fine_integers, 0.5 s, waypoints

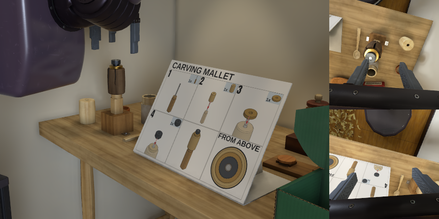R 300 -71 332, 0 0 -100, 0 100 0, 110. L 553 158 316, 0 0 -100, 19 98 0, 60. Base. Camera -545 -710 470, 83 48 -27, 51 -86 1
29972,-7050,33169,6,-31410,-15,11000,55251,15785,31642,-3039,-31220,17,6002,0,0,0

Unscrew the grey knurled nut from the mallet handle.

29952,-6992,33140,6,-31413,-12,11000,55657,13527,31109,-18725,-25221,83,4902,0,0,0
